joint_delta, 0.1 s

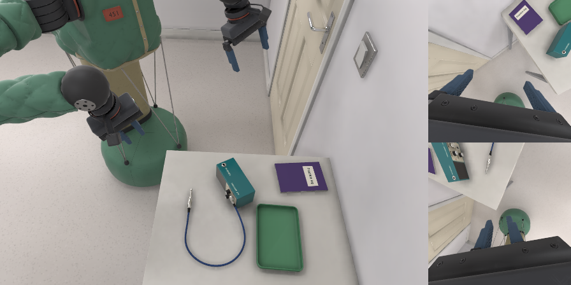R joints 95 67 -84 121 -73 84 -116, 641 -283 217, -1 30 -95, -17 -94 -30, 30. L joints 113 41 -98 123 90 -95 75, 663 123 277, 29 19 -94, -4 -98 -21, 110. Torso joints 572. Camera 1129 -457 808, -44 42 -79, 67 74 1

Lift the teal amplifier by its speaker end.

R475496508462530440497500 L480464492490463523507500
